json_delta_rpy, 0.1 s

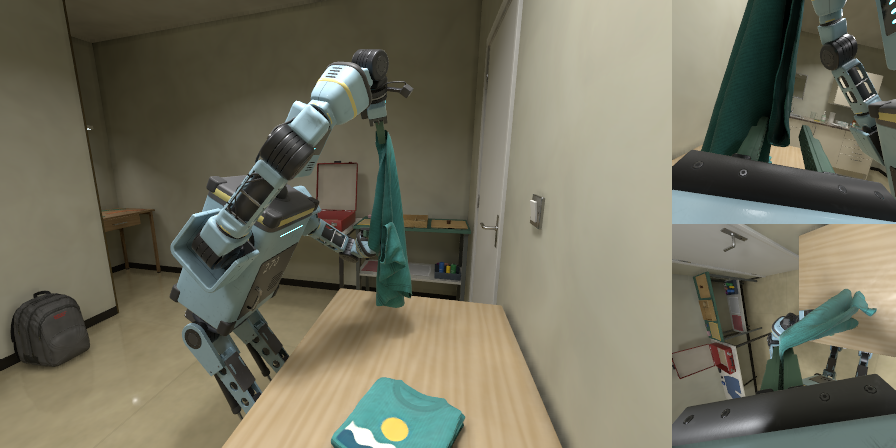R 465 17 1401, 5 57 -82, 19 -81 -56, 3. L 440 32 1108, 7 -96 26, -100 -8 0, 44. Base. Camera 630 -933 1346, -31 93 -20, 95 31 -2

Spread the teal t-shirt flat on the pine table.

{"right": {"grip": 0.00}}
